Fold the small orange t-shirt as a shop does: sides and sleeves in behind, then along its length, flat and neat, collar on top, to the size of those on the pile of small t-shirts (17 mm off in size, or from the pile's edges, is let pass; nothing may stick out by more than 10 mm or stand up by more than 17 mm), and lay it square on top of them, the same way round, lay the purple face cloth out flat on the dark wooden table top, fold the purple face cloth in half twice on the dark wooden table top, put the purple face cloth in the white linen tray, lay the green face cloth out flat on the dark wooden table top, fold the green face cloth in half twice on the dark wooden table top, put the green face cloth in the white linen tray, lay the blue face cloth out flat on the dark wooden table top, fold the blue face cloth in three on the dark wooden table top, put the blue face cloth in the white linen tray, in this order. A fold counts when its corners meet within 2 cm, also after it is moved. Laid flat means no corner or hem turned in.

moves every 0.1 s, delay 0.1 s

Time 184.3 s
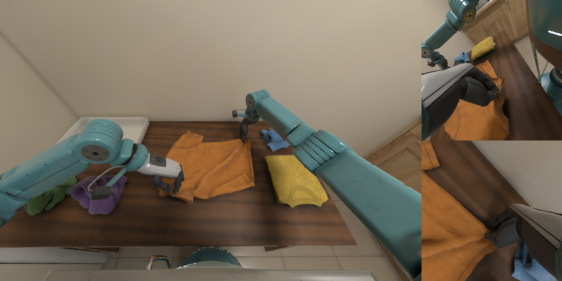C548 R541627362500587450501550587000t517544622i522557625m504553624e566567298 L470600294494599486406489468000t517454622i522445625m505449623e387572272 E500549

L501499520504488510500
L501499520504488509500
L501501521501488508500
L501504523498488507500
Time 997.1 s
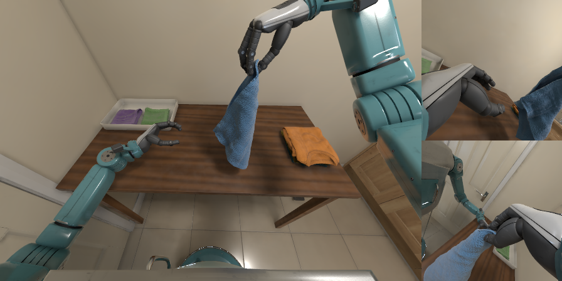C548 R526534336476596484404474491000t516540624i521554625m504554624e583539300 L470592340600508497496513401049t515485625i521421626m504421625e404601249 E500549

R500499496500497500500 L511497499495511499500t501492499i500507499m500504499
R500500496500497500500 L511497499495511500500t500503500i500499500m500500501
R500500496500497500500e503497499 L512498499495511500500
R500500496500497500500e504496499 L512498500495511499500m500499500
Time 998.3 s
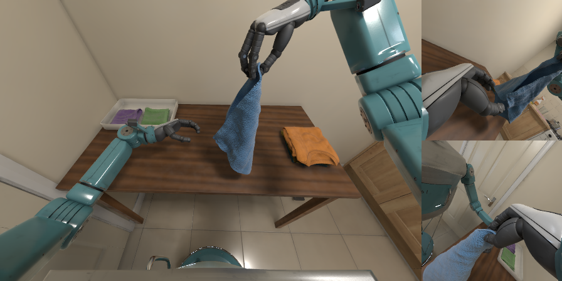C548 R526534331478596481406474478000t516540624i521554625m504554624e585537300 L485589337586498450450492414046t515484624i521422625m504423625e412594272 E500549

R500500496500497500500e503496499 L513498500495510499500
R500500496e504496499 L513498499496510499500
R500500496500498500500 L510498499497509499500
R500500497500498500500 L507499499497506500500
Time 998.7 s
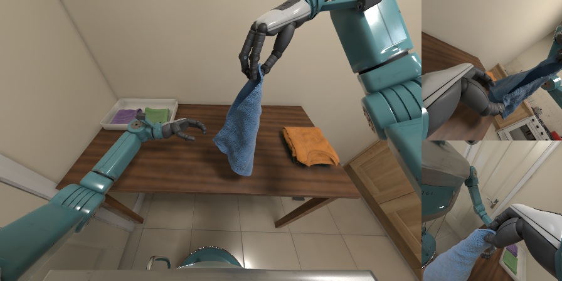C548 R526534329479596480407475475000t516540624i521554625m504554624e586536299 L490588336578493437437488423046t515484624i521422625m504423625e418590279 E500549

L504499500498503500500
L501500500
hold
hold
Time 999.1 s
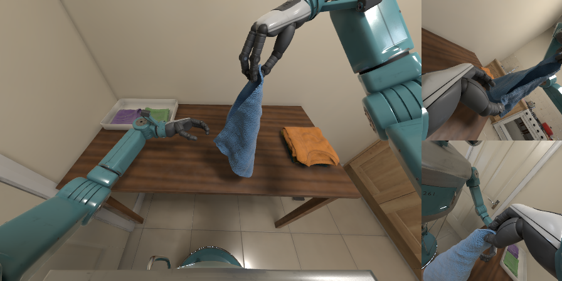C548 R526534328479596480407474474000t516540624i521554625m504554624e586536299 L491588336575492434434486426046t515484624i521422625m504423625e419590280 E500549

hold
hold
hold
hold
hold
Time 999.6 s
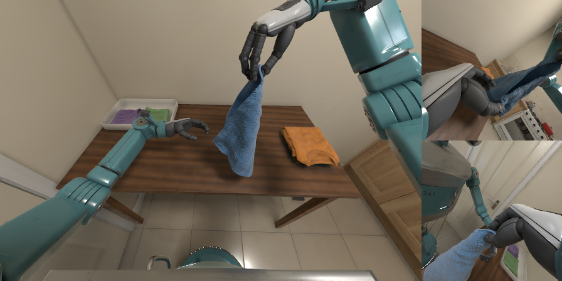C548 R526534328479596480407474474000t516540624i521554625m504554624e586536299 L491588336575492435434486426046t515484624i521422625m504423625e419590280 E500549

hold
hold
hold
hold
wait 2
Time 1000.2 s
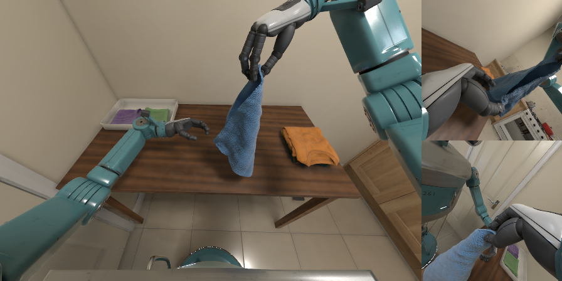C548 R526534328479596480407474474000t516540624i521554625m504554624e586536299 L491588336575492435434486426046t515484624i521422625m504423625e419590280 E500549

hold
hold
L502500499
L503500497
L505500495
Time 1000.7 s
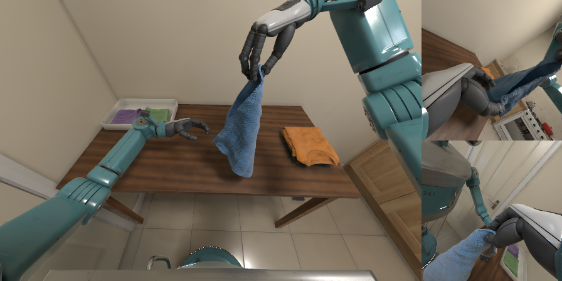C548 R526534328479596480407474474000t516540624i521554625m504554624e586536299 L492588336575492435434486426046t515484624i521422625m504423625e419590280 E500549

L506499495
L507499494
L507499494
L506500493
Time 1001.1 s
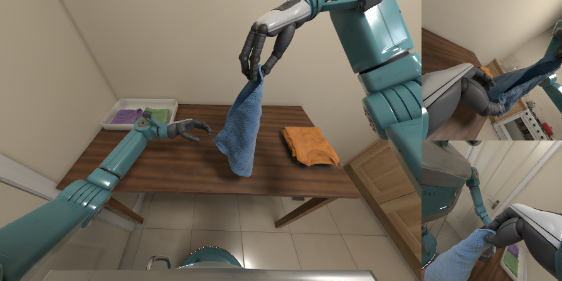C548 R526534328479596480407474474000t516540624i521554625m504554624e586536299 L494587334575492435434486426046t515484624i521422625m504423625e419591279 E500549

L506499494
L506499494
L507499493
L507499493500500501500
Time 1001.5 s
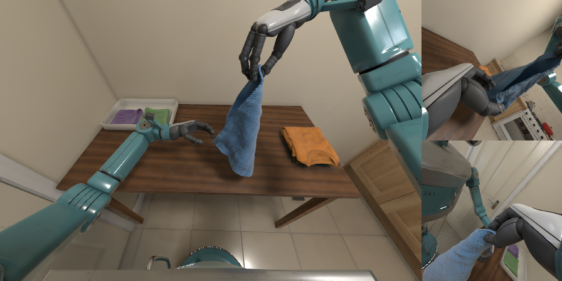C548 R526534328479596480407474474000t516540624i521554625m504554624e586536299 L497587331575492434434486426046t515484624i521422625m504423625e419593276 E500549

L506499493
L506499494
L507500494
L506499493
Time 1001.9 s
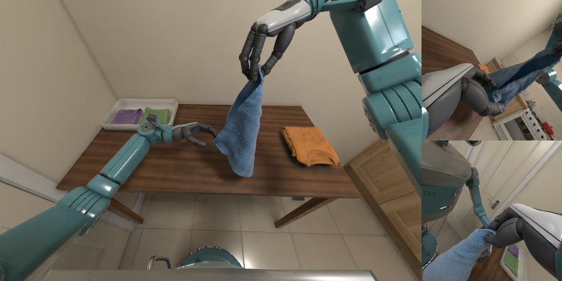C548 R526534328479596480407474474000t516540624i521554625m504554624e586536299 L499587328575493435434486426046t515484624i521422625m504423625e419594275 E500549

L504499492
L501499492
L498499492
L496499492
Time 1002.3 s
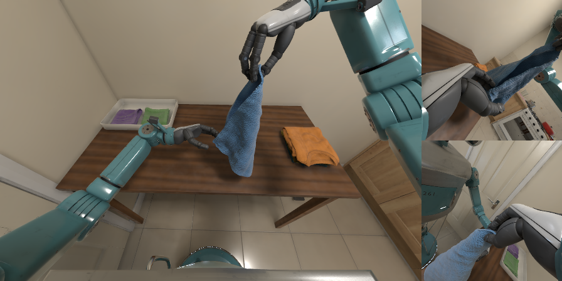C548 R526534328479596480407474474000t516540624i521554625m504554624e586536299 L501586325575492435434486426046t515484624i521422625m504423625e418595273 E500549

L495498492
L495499492
L496499493
L497499494
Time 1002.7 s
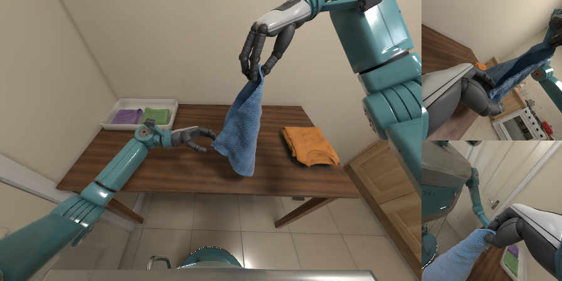C548 R526534328479596480407474474000t516540624i521554625m504554624e586536299 L499586321575493435434486426046t515484624i521422625m504423625e415596270 E500549

L498499496
L498499498
hold
hold
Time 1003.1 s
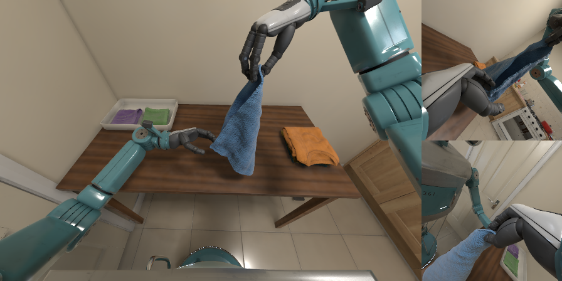C548 R526534328479596480407474474000t516540624i521554625m504554624e586536299 L498585320575492435434486426046t515484624i521422625m504423625e414597269 E500549

hold
hold
hold
hold
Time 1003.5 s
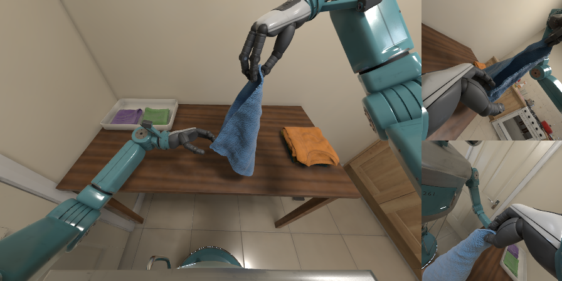C548 R526534328479596480407474474000t516540624i521554625m504554624e586536299 L498585320575492435434486426046t515484624i521422625m504423625e414597269 E500549

hold
L502500499
L504500498
L506500497
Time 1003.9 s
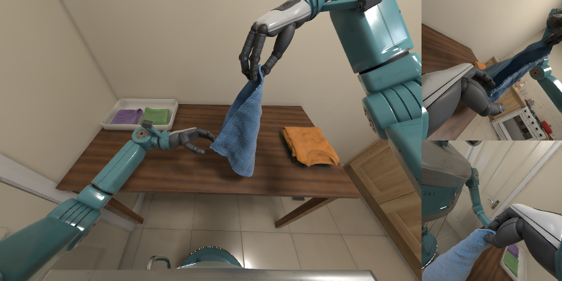C548 R526534328479596480407474474000t516540624i521554625m504554624e586536299 L499585319575492434434486426046t515484624i521422625m504423625e414597269 E500549

L506500497
L507500496
L508499496500500499500
L508499496
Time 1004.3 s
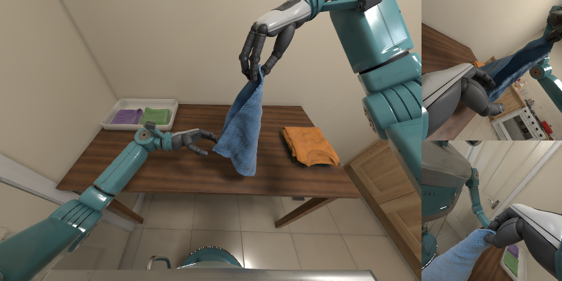C548 R526534328479596480407474474000t516540624i521554625m504554624e586536299 L502585318575492434434486426046t515484624i521422625m504423625e416598268 E500549

L507500497e500499501
L506500497
L504500498
hold
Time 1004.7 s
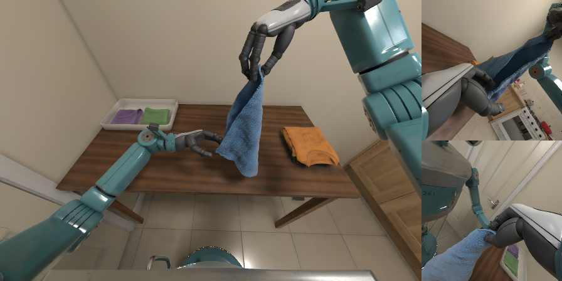C548 R526534328479596480407474474000t516540624i521554625m504554624e586536299 L504585317575492435434486426046t515484624i521422625m504423625e416598268 E500549

hold
hold
hold
hold
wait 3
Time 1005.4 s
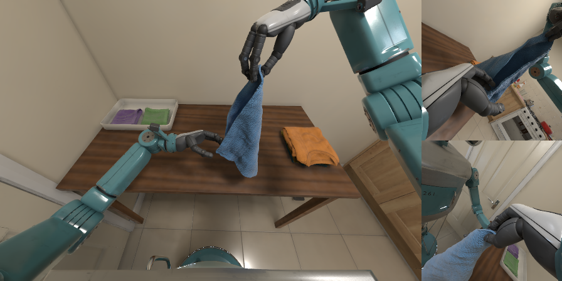C548 R526534328479596480407474474000t516540624i521554625m504554624e586536299 L504585317575492435434486426046t515484624i521422625m504423625e416598268 E500549

hold
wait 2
L501500500t500497500i500503500m500503500
L501500501t500496500i500502500m500501500
L501500501t500490499i500505500m500502500
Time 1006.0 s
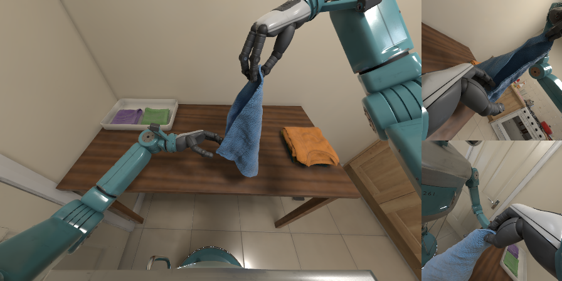C548 R526534328479596480407474474000t516540624i521554625m504554624e586536299 L504585317575492435434486426043t515482624i521424625m504424625e416598269 E500549

L501500501t500496500m500504500
L501500501t500497500i500504500
L501500502t500498500i500504500m500506500
L501501502t500497500i500504500
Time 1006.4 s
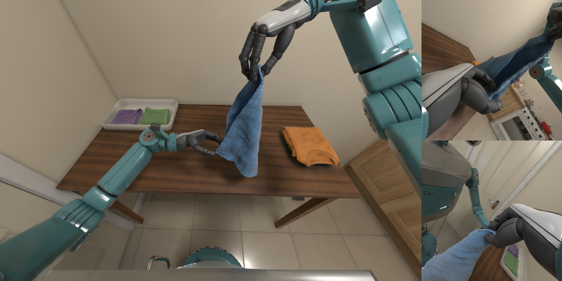C548 R526534328479596480407474474000t516540624i521554625m504554624e586536299 L505585317575492435434486426032t515476624i521429625m504429625e416598269 E500549

L501501501t500495500i500506500m500506500
L502500501t500492500i500504500
Lt500495500i500506500m500506500
L501500501t500495500
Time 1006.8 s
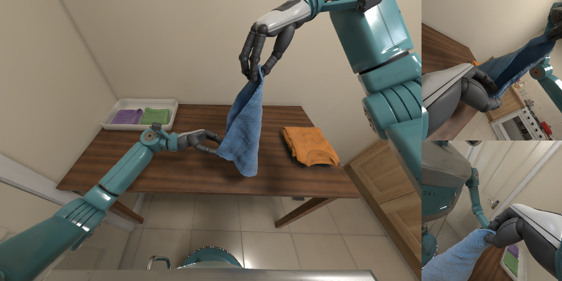C548 R526534328479596480407474474000t516540624i521554625m504554624e586536299 L505585318575492435434486426021t515470624i521434625m504434625e417598269 E500549

L501501501i500504500m500504500
L501500502i500504500m500504500
L501500501t500497500i500504500m500504500
L501500501i500504500m500504500
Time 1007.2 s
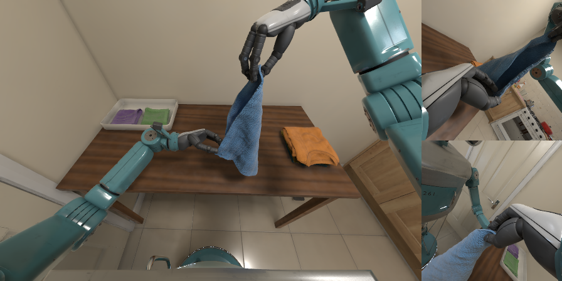C548 R526534328479596480407474474000t516540624i521554625m504554624e586536299 L506585318575492434434486426011t516466624i521440625m504440625e418597270 E500549

Lt500497500i500504500m500504500
Lt499497500i500505500m500504500
Lt499497500i500505500m500505500
Lt500496500i500505500m500505500
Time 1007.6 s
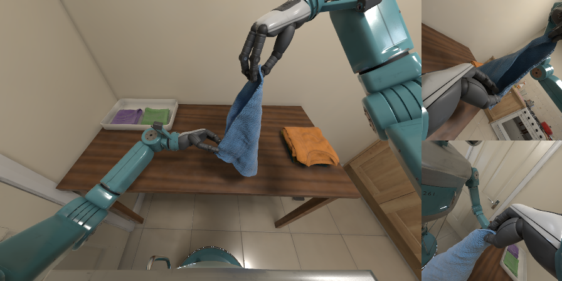C548 R526534328479596480407474474000t516540624i521554625m504554624e586536299 L506585319575492435434486426003t515463624i521445626m504445625e418597270 E500549

Lt500496500i500505500m500505500
Lt500495500i500506499m500505500
Lt500494500i500507498m500505500
Lt500492498i499507498m500503499
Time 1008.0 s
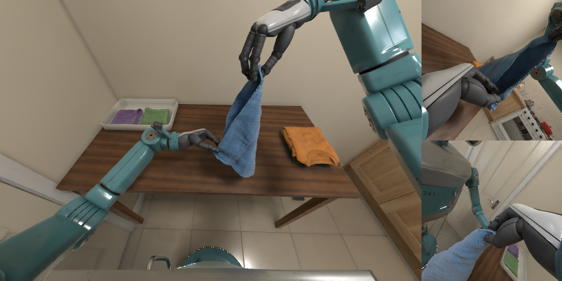C548 R526534328479596480407474474000t516540624i521554625m504554624e586536299 L506585319575492435434486426000t515463626i522448626m504449626e418597270 E500549

Lt501483494i498512495m500506496
Lt502476491i497517493m501508495
Lt502475490i497518493m501508496
hold
